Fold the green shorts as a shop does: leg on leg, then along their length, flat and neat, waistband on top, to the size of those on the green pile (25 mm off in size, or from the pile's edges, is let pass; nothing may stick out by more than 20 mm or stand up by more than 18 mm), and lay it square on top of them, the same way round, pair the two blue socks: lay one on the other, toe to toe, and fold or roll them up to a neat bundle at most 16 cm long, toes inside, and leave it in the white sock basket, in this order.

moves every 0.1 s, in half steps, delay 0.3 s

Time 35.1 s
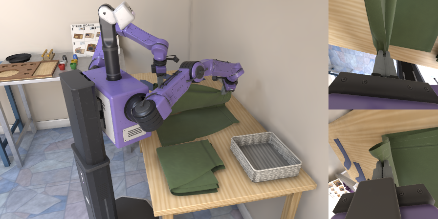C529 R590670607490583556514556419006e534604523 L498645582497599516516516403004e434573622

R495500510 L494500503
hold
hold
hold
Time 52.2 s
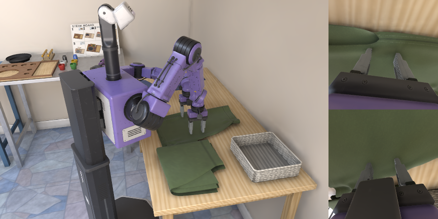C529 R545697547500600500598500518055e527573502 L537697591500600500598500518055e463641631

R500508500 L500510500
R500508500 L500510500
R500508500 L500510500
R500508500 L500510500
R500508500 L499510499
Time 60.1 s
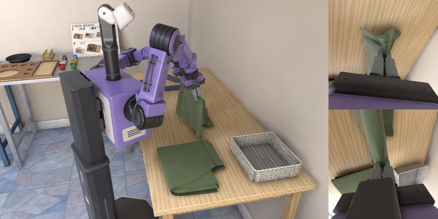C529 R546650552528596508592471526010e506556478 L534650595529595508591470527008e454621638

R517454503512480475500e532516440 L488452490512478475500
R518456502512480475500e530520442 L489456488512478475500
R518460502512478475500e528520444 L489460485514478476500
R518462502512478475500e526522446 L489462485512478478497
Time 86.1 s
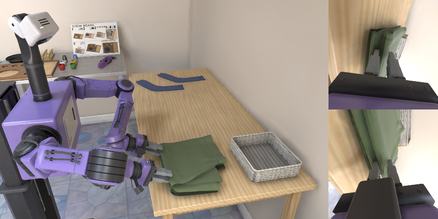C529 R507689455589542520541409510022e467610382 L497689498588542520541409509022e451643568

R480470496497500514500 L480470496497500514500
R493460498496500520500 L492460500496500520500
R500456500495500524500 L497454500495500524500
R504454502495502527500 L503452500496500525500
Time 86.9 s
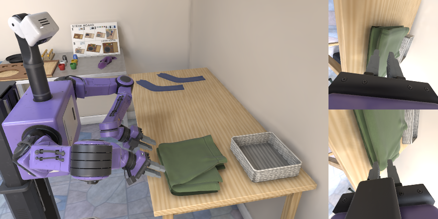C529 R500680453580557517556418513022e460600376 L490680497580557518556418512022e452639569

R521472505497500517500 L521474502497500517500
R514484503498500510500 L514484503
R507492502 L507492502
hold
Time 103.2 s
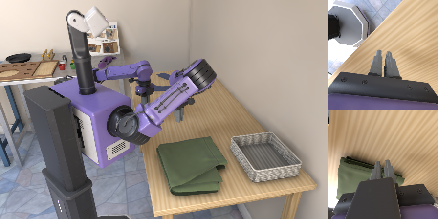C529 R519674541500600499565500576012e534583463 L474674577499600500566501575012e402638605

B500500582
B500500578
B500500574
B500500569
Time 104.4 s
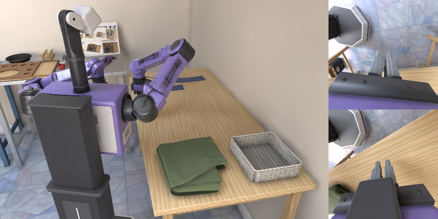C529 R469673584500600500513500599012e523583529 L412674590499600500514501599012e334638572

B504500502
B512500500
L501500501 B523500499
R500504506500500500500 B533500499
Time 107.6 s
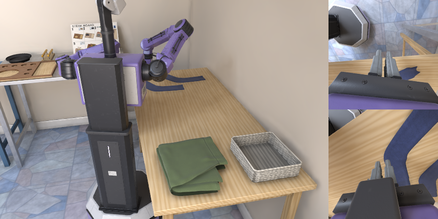C529 R477673687500600500510500599012e533583635 L420673691499600500510501599012e342638668

B510500500
B511500500
B511500500
B511500500
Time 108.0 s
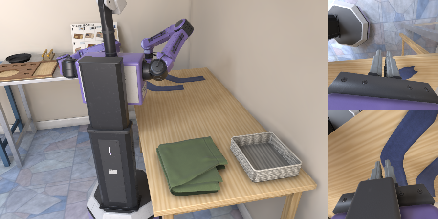C529 R478673690500600500510500599012e533583638 L420674694499600499510501599012e342638672

B511500500
B512500500
B512500500
B512500500
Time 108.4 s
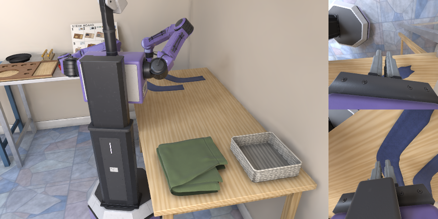C529 R478673695500600500510500599012e533583642 L421674699499600499510501599012e343638676

B511500500
B511500500
B511500500
B511500500
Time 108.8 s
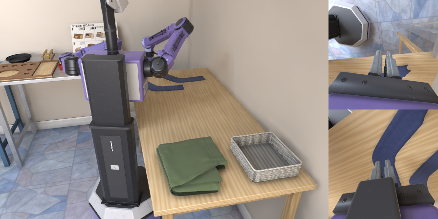C529 R479673700500600500510500599012e534583647 L421674704499600499510501599012e343638681

B510500500
B510500500
B509500500
B509500500
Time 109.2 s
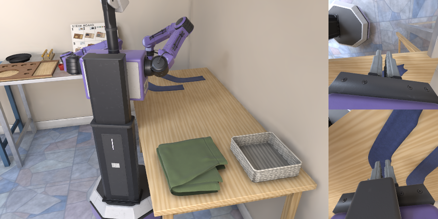C529 R479673704500600500510500599012e534583652 L422673708499600500510501599012e344638685

B508500500
B507500500
B506500500
B505500500
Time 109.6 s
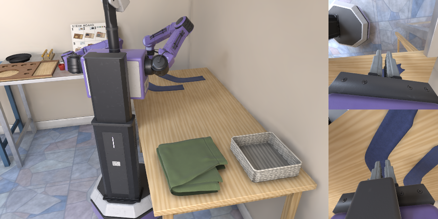C529 R480673708500600500510500599012e535583655 L422673711499600500510501599012e344638689

B504500500
B503500500
hold
B501500500
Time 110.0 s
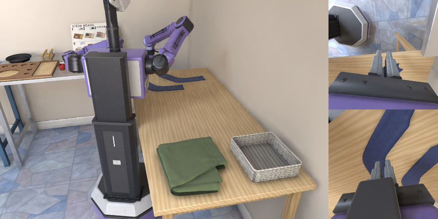C529 R480673710500600500510500599012e535583658 L422673714499600499510501599012e344638691

hold
hold
hold
hold
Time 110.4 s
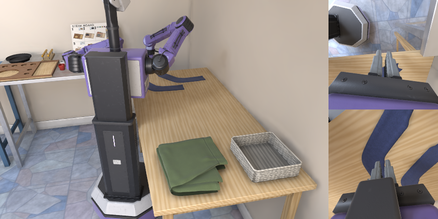C529 R480673711500600500510500599012e535583659 L422674714499600499510501599012e344638692

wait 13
B500500496
B500500484
B500500467
R504500499 L503500500 B500500450
B500500437
L504500499 B500500428
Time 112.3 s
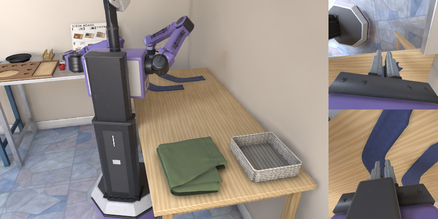C529 R482673709501600500513500599012e536583657 L425674715500600500513501599012e346638693

B500500425
L501498499 B500500428
B500500435
B500500446
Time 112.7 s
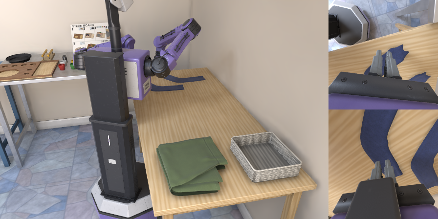C529 R501674699500600500530500595012e544583640 L445674715499600500530501595012e362638707

B500500461
L497500500 B500500479
L496500501 B505500494
R497500503 B516500501
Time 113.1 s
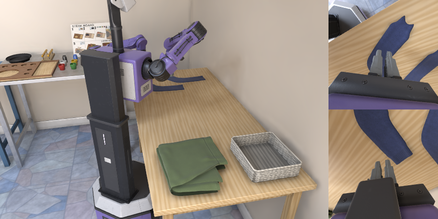C529 R517673686500600500546500589012e549583619 L465673711499600500546501589012e382638719

L498502504 B527500502
B529500501
B519500500
R499498499
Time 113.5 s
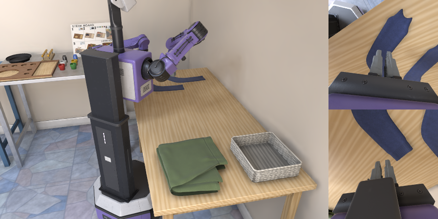C529 R520673687501600500548499588012e550583617 L468673713500600500548500588012e388638723

hold
hold
hold
hold
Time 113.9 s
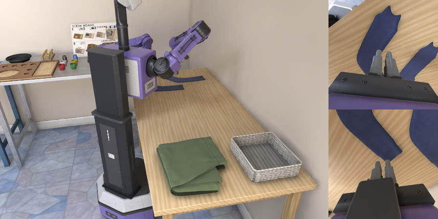C529 R524674695500600499548501588012e554583625 L472674721499600499548501588012e391638730

hold
hold
hold
hold
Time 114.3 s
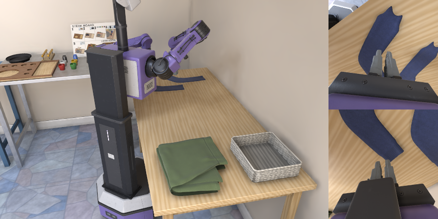C529 R523674694500600500548500588012e554583624 L472674720499600500548501588012e391638729

hold
R504502504500492500528 L491502508500506500528
R507504507500482500500 L481504512500512500500
R512510510500470500500 L467510520500520500500
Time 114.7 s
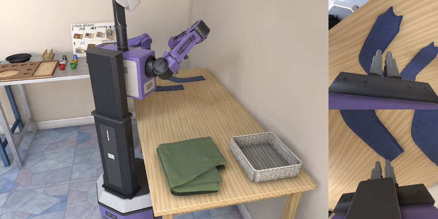C529 R523673694500600500548500588012e554583624 L472673720499600500548501588012e391638729

R516522515500460500500 L459520527500526500500
R518534516500454500500 L458532528500530500500
R518542516500450500500 L461542525500532500500
R515550513500450500500 L468550521500534500500
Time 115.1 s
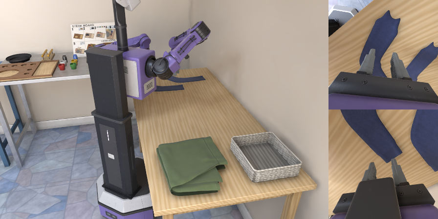C529 R525674695500600500538500592040e555584625 L468674722499600500554501584040e388638729

R514558509501452501500e522550515 L474556516500534500500
R512566508501458501500e521552516 L483566511500528500500
R511572506501466501500e518552519 L490572507500522500500
R510570505500476500500e511542520 L496572504500516500500
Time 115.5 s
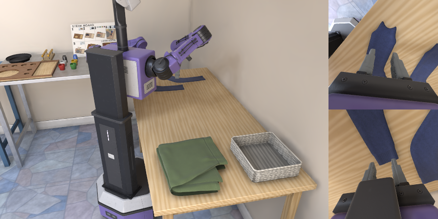C529 R527681697500600499511501599040e557590628 L462681726499600500569501572040e380639728

R507562502500484500500e508534517 L499562501
R503542500 L500540500501506499500
R501520499501496499500
hold
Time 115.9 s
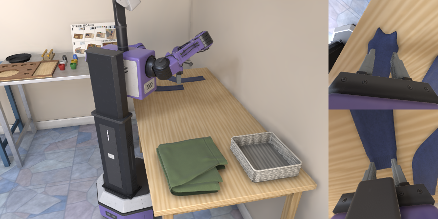C529 R529693699500600499492501600040e560598631 L460693727499600500578501563040e377643726

hold
hold
L500500500
R500504500 L500504500
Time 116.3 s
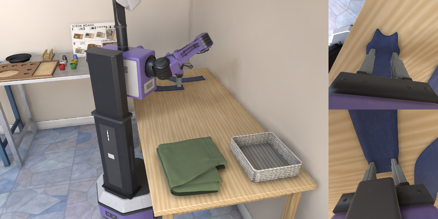C529 R529697698500600500489500599040e561601632 L460697727500600500579500561040e377645725

R499510499 L500512500
R499518499 L499518499
R500522497 L500522500
R501520499 L500520500
R501514499 L500516500
R500508500 L500512500
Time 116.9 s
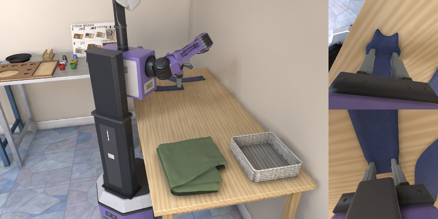C529 R529698698500600500489500599040e561601633 L460698727500600500579500561040e377646725

R500506500 L500508500
R500506500 L500508500
R500508500
R500506500 L500506500
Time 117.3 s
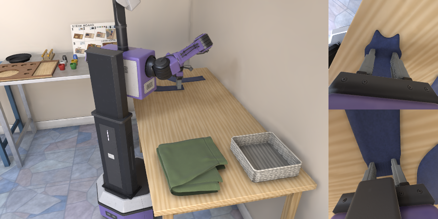C529 R530701698500600500489500599040e561602634 L460701727500600500579500561040e376647725

hold
L500504500
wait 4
R500506500499500501497 L500506500499500501497
hold
R500504500500500500497 L500504500499500501497
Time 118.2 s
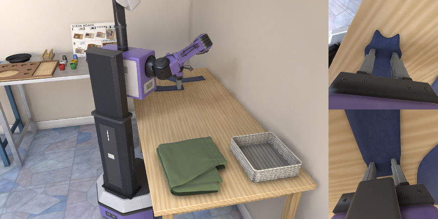C529 R530701698500600500489500599040e561603634 L460701727500600501579500561040e377647725

R500506500500500500500 L500506500499500499497
R500506500500500500497
L500504500500500500497
R500506500500500500497
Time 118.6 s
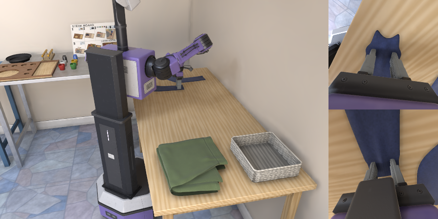C529 R529701698500600500489500599034e561603634 L460701727499600500579500561034e377647725

L500506500500500500497
R500506500500500500497
L500506500500500500497
R500504500499500501497
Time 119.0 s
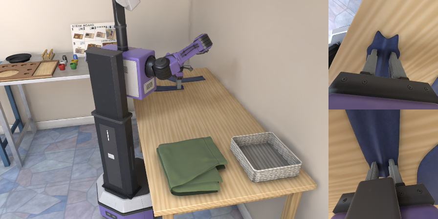C529 R529701698500600500489500599029e561603634 L460701727500600500579500561029e377647725

R500506500 L501506501499500501497
R500506500499500501497
L499504501500500500497
R500506500500500500497 L499506501500500500500
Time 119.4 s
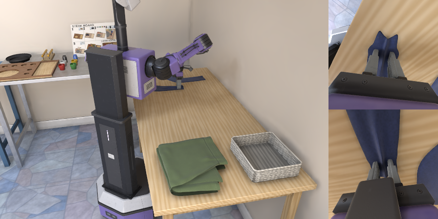C529 R529701698500600500489500599023e561603634 L460701727500600500579500561023e376647725

L499506501500500500497
R501506499500500500497
L501506501500500500497
R501506499500500500497
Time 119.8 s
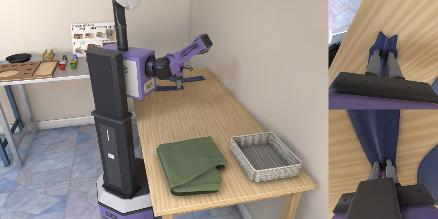C529 R529701698500600500489500599018e561603634 L460701727500600500579500561018e376647725

L500506500500500500497
R500506500500500500497
L500506500499500501497
R500506500497500500497
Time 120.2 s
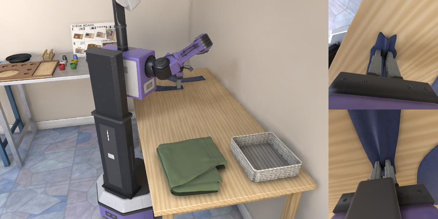C529 R529701698500600501489500599013e561603634 L460701727500600500579500561013e376647725

L501506501499500501497
R500506500499500501497
R500506500500500500500 L499506501500500500497
hold
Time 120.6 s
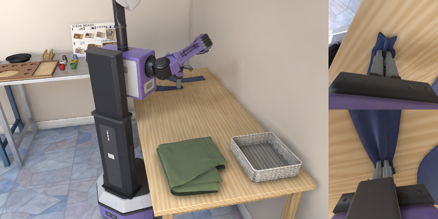C529 R529701698500600500489500599005e561603634 L460701727500600500579500561005e377647725

hold
L499506501500500500506
R500506500500500500506
hold
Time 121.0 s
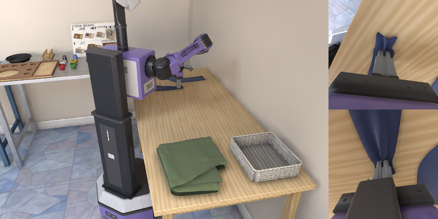C529 R529701698500600500489500599004e561602634 L460701727500600500579500561004e376647725

R500506500499500501506 L500508500
hold
L500506500
hold
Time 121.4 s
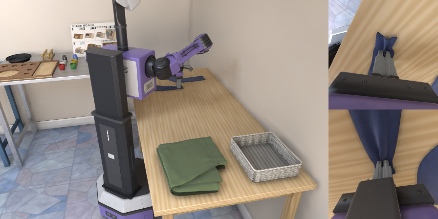C529 R529701698500600501489500599004e561602634 L460701727500600500579500561004e376647725

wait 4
L499508501
hold
hold
R501494501 L500494503499498501500
R501480504 L501480504
R503458506 L503460506
R504442507501498499500 L508442506500498500500
R508434506 L511434503500496500500
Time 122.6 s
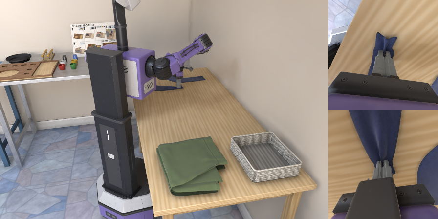C529 R529701698500600500489500599004e561602634 L460701727500600500579500561004e376647725

R515436505500496500500 L518436502
R527440505e505486476 L527440500500496500500
R537442507e507490475 L535442500500496500500
R546444509500496500500e508494476 L543444496500494500500
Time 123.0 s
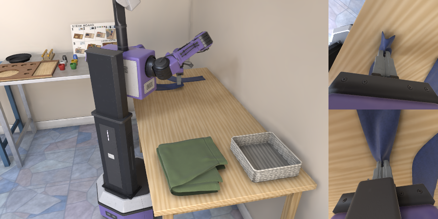C529 R530693699500600500488500599004e560598631 L461693728500600500578500562004e378643726

R555446509e506492478 L547446495
R558450509499496499500e506494480 L550450495500496500500
R559452511499496499500 L551452496500496500500
R558454512499496499500 L552454498500494500500
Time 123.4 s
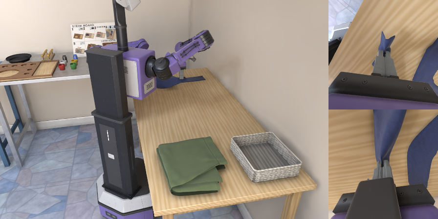C529 R535683700500600500486500599004e561596627 L466683728500600500577500564004e383639728

R558456512500494500500 L554456499
R558458512 L554460499500494500500
R558460512500494500500 L554460499
R559462513500494500500 L555462501500496500500
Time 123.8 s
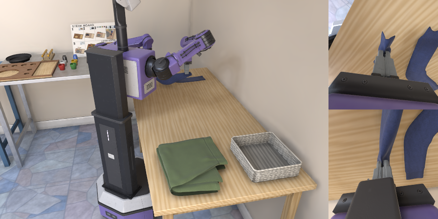C529 R545675702500600500484500599004e562595624 L475675727500600500575501566004e392635730

R557466515501494499500 L555466501500496500500
R552472515501494499500 L548472502
R541480511 L538480500500496500500
R525488507 L524488499
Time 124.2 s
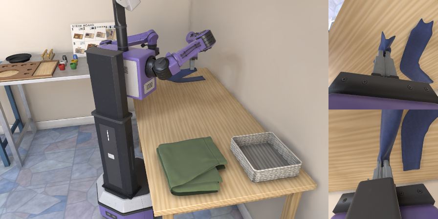C529 R554668705500600500481500598004e563595623 L484668727499600499573501568004e402631730

R511494503
L503498500
hold
hold
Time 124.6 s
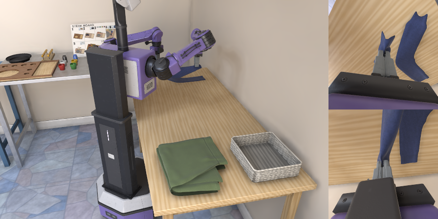C529 R562664707500600500478500598004e563595624 L491664728499600499572501570004e410628729

R500506503 L500506503
R501516507 L503514509501500499500
R504528516 L504526516
R505536520 L505534520
R506540524 L505540523501500499500
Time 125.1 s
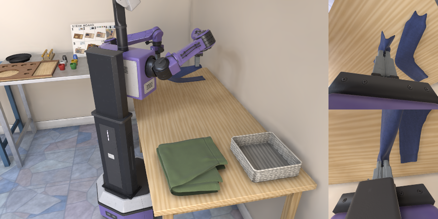C529 R562664707500600500478500598004e563595624 L491664728499600499572501570004e410628729

R506542524500500500500 L506542524
R506542524e499528528 L508542526
R508540526 L509540527501500499500
R510534532501500499500 L510534532
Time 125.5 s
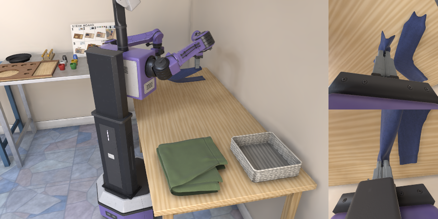C529 R563669710500600500478500598004e562598628 L492669731500600500572500570004e410630729

R513532534504500499500 L512532533504500499500
R511528539 L511528539
R513526540506500497500 L510526540506500497500
R513526540506500497500 L511526541
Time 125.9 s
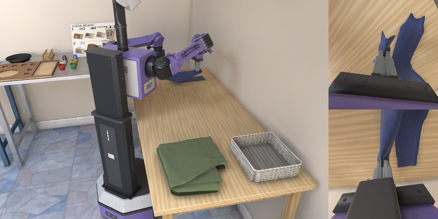C529 R564676714500600500478500598004e561602633 L493676735500600501572499570004e411633729

R514526539506500497500 L511528539506500497500
R513530537506500497500 L513530537
R513530537507500499500 L511530536507500499500
R511532536507500499500 L510530537506500497500
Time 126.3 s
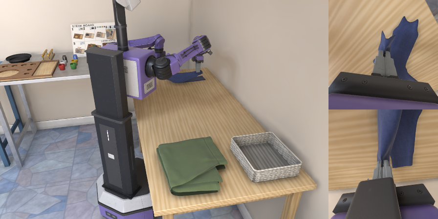C529 R566681721501600502478498598004e559606638 L495680742501600503572497570004e412635728

R511532536507500499500 L510532537507500496500
R510532534506500497500 L510532534506500497500
R510532534506500497500 L510534534507500499500
R510534534506500497500 L510534534507500499500
